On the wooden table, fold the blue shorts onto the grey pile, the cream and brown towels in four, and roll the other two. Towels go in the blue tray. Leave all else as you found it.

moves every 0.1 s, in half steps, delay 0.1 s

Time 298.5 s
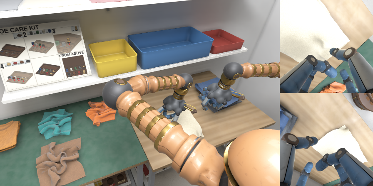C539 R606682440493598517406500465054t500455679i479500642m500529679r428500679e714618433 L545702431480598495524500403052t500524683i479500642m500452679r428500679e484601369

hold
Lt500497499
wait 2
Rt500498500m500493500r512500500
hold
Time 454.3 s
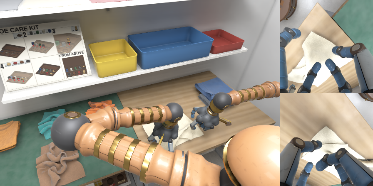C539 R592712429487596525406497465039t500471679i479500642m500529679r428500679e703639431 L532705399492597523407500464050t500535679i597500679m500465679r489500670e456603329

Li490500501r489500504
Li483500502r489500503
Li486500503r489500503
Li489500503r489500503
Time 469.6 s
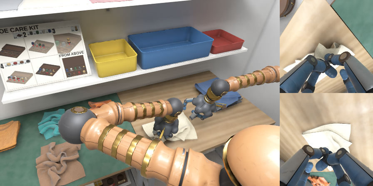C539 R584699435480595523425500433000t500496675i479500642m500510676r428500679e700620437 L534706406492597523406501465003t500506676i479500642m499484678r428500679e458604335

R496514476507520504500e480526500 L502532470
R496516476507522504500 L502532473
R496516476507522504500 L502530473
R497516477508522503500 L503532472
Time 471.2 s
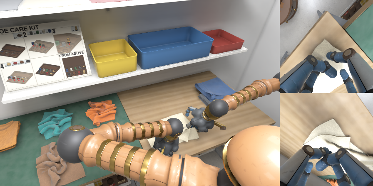C539 R581707425485590540407500464000t500496675i479500642m500510676r428500679e688634436 L534722393492597523406501465018t500515676i479500642m500477677r428500679e456616328

Lt500514502m500491501
Lt500515503m500491501
Lm500494501
hold
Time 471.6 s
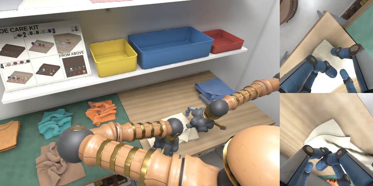C539 R581707425485590540407500464000t500496675i479500642m500510676r428500679e688634436 L534722393492597523406501465045t500532678i479500642m500468678r428500679e456616328

hold
hold
Rt500491500m500507501r485500500
hold
Rt500490501m500507501r486500500
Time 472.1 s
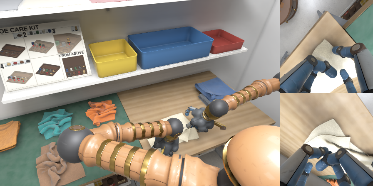C539 R581707425485590540407500464000t500493674i479500642m500512676r421500679e688634436 L534722393492597523406501465050t500535679i479500642m500466678r428500679e456616328

Rt500484504m500508501r493500499
Rt500485505m500509502r496500500
Rt500489503m500510502
Rr499500500
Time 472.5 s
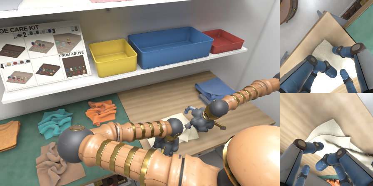C539 R581707425485590540407500464027t500475679i479500642m500522678r411500679e688634436 L534722393492597523406501465050t500535679i479500642m500466678r428500679e456616328

hold
hold
L503480497e500482506
L503460494
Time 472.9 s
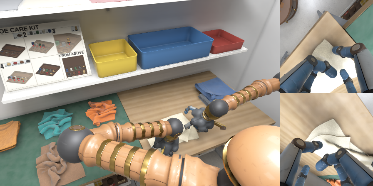C539 R581707425485590540407500464035t500473679i479500642m500527679r411500679e688634436 L534722393492597523406501465050t500535679i479500642m500466678r428500679e456616328

L504454493
L504458493
L504474496
L501492499
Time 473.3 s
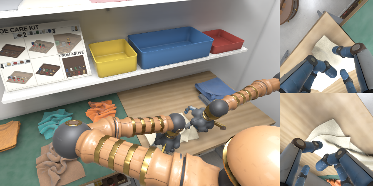C539 R581707425485590540407500464035t500473679i479500642m500527679r411500679e688634436 L535712392492597523406501465050t500535679i479500642m500466678r428500679e455610327

hold
hold
Lt500492500m500507500r488500500
hold
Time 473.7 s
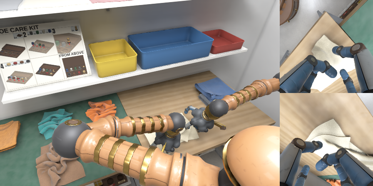C539 R581707425485590540407500464035t500473679i479500642m500527679r411500679e688634436 L535712392492597523406501465050t500535679i479500642m500466678r428500679e455609327

Lr489500500
Lt500498500m500503500
Lr498500500
hold
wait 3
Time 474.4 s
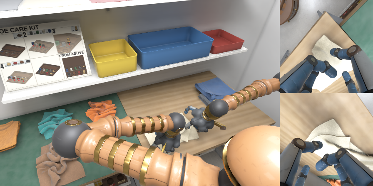C539 R581707425485590540407500464035t500473679i479500642m500527679r411500679e688634436 L535712392492597523406501465035t500527679i479500642m500473679r415500679e455609327

R489514491 L504508496501500501500
R476528484503502500500 L506518492506500503500
R472534483504502501500 L504522490507500502500
R470532484506500503500e463518497 L503520489506500503500
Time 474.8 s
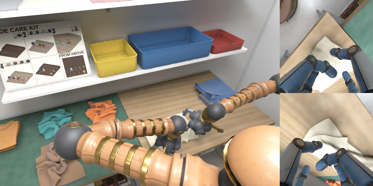C539 R578712423485590541406500465035t500473679i479500642m500527679r410500679e684637436 L535715391491596525406501465035t500527679i479500642m500473679r415500679e455611327

R472532483506500503500 L506520489506500503500
R475532483504500501500 L507522490506500503500
R487536490 L506528494
R497538497 L503534497
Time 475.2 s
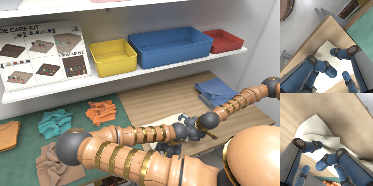C539 R571719420484588544406501465035t500473679i479500642m500527679r410500679e675642435 L536720389489595529406500465035t500527679i479500642m500473679r415500679e456617326

R501524499 L501522499
hold
hold
hold
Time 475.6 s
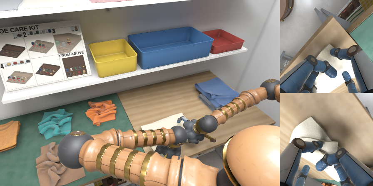C539 R571724420484588544406500465035t500473679i479500642m500527679r410500679e675645433 L536725389489595529406500465035t500527679i479500642m500473679r415500679e456621326

R501506499 L503504500
R503512500 L503508500
R503510500 L501506499
hold
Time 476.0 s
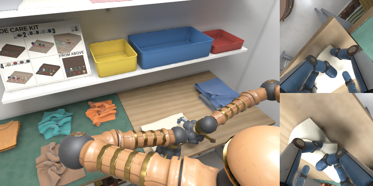C539 R571725420484588544406500465034t500473679i479500642m499527678r410500679e675646433 L536726389489595529406500465035t500527679i479500642m500473679r415500679e457621326

hold
R501502499 L503500500
R501504499
hold
hold
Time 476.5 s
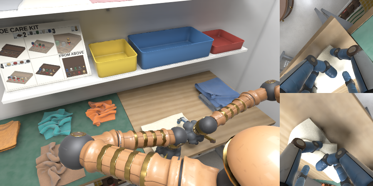C539 R571726420484588544406500465034t500473679i479500642m499526678r410500679e675646433 L536726389489595529406500465035t500527679i479500642m500473679r415500679e457622326

L501500499t500493500m500507500
hold
hold
hold
hold
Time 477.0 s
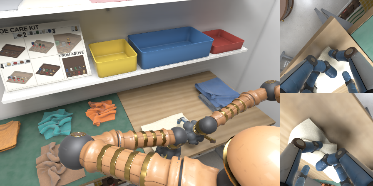C539 R571726420484588544406500465034t500473679i479500642m499526678r410500679e675646433 L536726389489595529406500465023t500521679i479500642m500479679r415500679e457622326

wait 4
Rt500507500m501493500
hold
hold
Rt500503500m502497501
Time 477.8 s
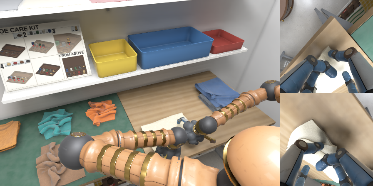C539 R571726420484588544406500465024t500478679i479500642m498522679r410500679e675646433 L536726389489595529406500465021t500520679i479500642m500479679r415500679e457622326

hold
Rm502498500
hold
hold
R503504500500500500500
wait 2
Lt500484495m500512495
hold
Lt500484494m500512495
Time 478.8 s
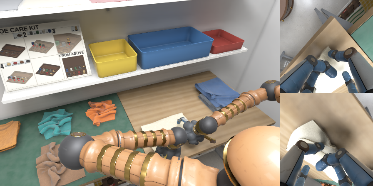C539 R571726420483588544406500465022t500479679i479500642m498521679r410500679e675646433 L536726389489595529406500465016t500517678i479500642m500481678r415500679e457622326

Lt500486493m501512494
hold
hold
hold
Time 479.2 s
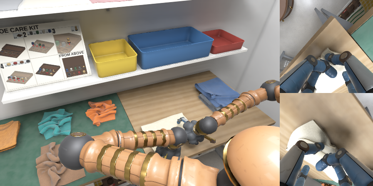C539 R571726420483588544406500465022t500479679i479500642m498521679r410500679e675646433 L536726389489595529406500465003t500507676i479500642m499485677r415500679e457622326

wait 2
Rt500517495m502487494
hold
Rt500517493m502487494
Rt500514492m501488494
Rm501489494
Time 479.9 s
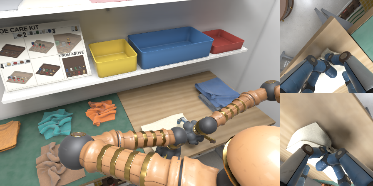C539 R571726420484588544406500465000t500495675i479500642m499511675r410500679e675646433 L536726389489595529406500465003t500507676i479500642m499485677r415500679e457622326

Rm501489494
Rm501488494
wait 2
Rt500491500m501507501
hold
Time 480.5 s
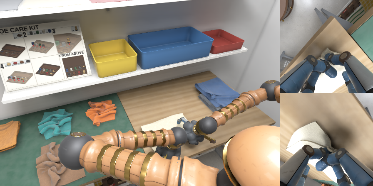C539 R571726420484588544406500465000t500497674i479500642m499511676r410500679e675646433 L536726389489595529406500465003t500507676i479500642m499485677r415500679e457622326

Rt500489502
Rt500483505m501509502
Rt500484505m501510503
Rm501511503
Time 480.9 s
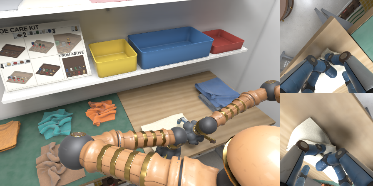C539 R571726420484588544406500465016t500481676i479500642m499517676r410500679e675646433 L536726389489595529406500465003t500507676i479500642m499485677r415500679e457622326

hold
hold
hold
R506488500 L499486501e499484504
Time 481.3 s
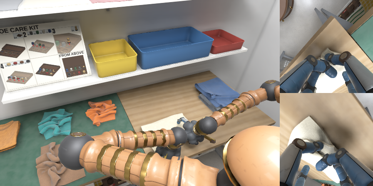C539 R571726420484588544406500465027t500476677i479500642m499523677r410500679e675646433 L536726389489595529406500465003t500507676i479500642m499485677r415500679e457622326

R508474503 L497474503e496472504
R508470503 L499468504
R510470502 L496468504
R510468502m500501501 L496470504
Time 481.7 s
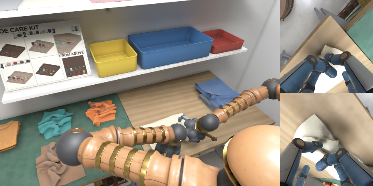C539 R572721420484588544406500465034t500473679i479500642m500526678r410500679e676644434 L535721390489595529406500465003t500507676i479500642m499485677r415500679e456617326

R510470502500502500500 L496470507
R513474502497510500500 L490468513
R517480503493518498500e504498501 L486468520
R518482504490522498500e503500500 L484470521
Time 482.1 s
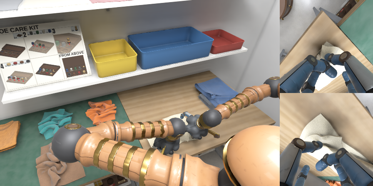C539 R575715421486589543405499470035t500473679i479500642m500527679r410500679e678642434 L533714393489595529406500465003t500507676i479500642m499485677r415500679e455612326

R518482504492522497500 L484468524
R520482503492522497500 L486468522
R520482503490522498500 L483468522
R518482504492522500500 L483468522
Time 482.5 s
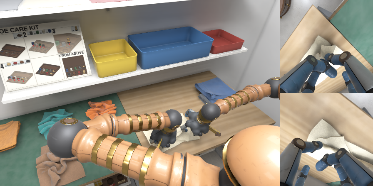C539 R579711422494592538401499487035t500473679i479500642m500527679r410500679e679642434 L529707398489595529406500465003t500507676i479500642m499485677r415500679e454605325

R518484504493520498500 L486470520
R511490500496512499500 L494482511
R504496499 L499494504
hold
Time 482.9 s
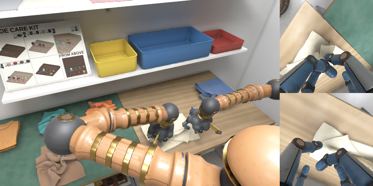C539 R582709423499594534400499499035t500473679i479500642m500527679r410500679e681644433 L526702402489595529406500465003t500507676i479500642m499485677r415500679e454600324

hold
L503498497
hold
hold
hold
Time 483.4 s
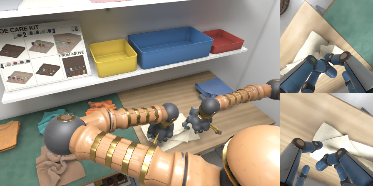C539 R582709423499594534400500498035t500473679i479500642m500527679r410500679e680644433 L526702402489595529406500465003t500507676i479500642m499485677r415500679e454600324

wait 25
Rt500493500m500507500
hold
Rt500494500
Rm500503500
hold
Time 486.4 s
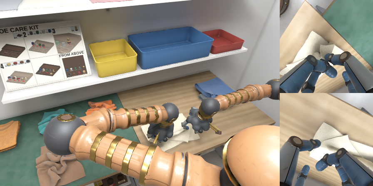C539 R582709423499594534400500498049t500466679i479500642m500534679r410500679e680644433 L526702402489595529406500465003t500507676i479500642m499485677r415500679e454600324

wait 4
R483510494500516500500e463492505
R465522490500530500500e429486508
R456526490500532500500e422484506
R459524490500532500500e425484503
